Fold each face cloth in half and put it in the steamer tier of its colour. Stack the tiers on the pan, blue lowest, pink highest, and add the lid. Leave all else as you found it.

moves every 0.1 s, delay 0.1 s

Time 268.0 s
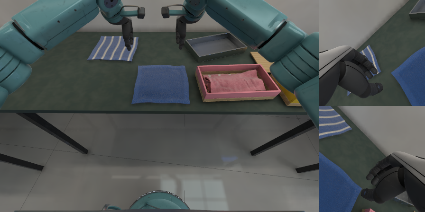C554 R521573378500600500499500600022t515528624i521566625m504565625e571542304 L471573378501600500501500400022t515472624i521434625m504435625e418542304 E500555

hold
R502505496t500495500i500504500m500505500 L503505497t500504500i500496500m500495500
R505510492t500490500i500509500m500510500 L507510494t500510500i500490500m500490500
R506514490500501500500t500485500i500515500m500515500 L509514492500501500500t500515500i500485500m500485500
R507516489t500482500i500517500m500516500 L510516491t500518500i500482500m500484500
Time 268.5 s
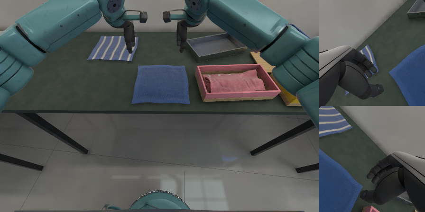C554 R522576376500600500499500600039t515520624i521574625m504574625e575545303 L473577376501600500501500400039t515480624i521426625m504426625e418544304 E500555

R507518488500501500500t500484500i500515500m500516500 L511518491500501500500t500516500i500485500m500485500
R507520488500501500500m500510500 L511520490
R507522489 L510521491500501500500
R506523490500501500500 L509523492500502500500
R505524491500502500500 L508524494
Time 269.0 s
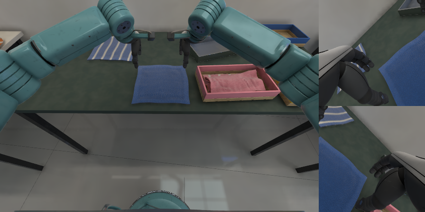C554 R525586370500600500501500600069t515505624i521589625m504589625e581551300 L478586371500600500499500400069t515496624i521411625m504411625e419549303 E500555

R503525493 L506525495
R502525496 L504524497500501500500
R501524499500501500500e502509497 L502524498e500508498
R501524500e500508498 L500524499
R500523500e499509497 L500523500
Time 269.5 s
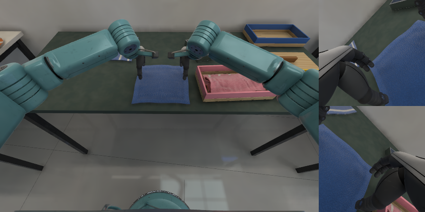C554 R527600368500600501503499600069t515504624i521589625m504589625e584558297 L480600369500600500497500400070t515496624i521411625m504411625e419556302 E500555

R500522499 L500522500
R500520500 L500520500
R500518500 L500518500
R500515500 L500515500
R499508500 L500508500
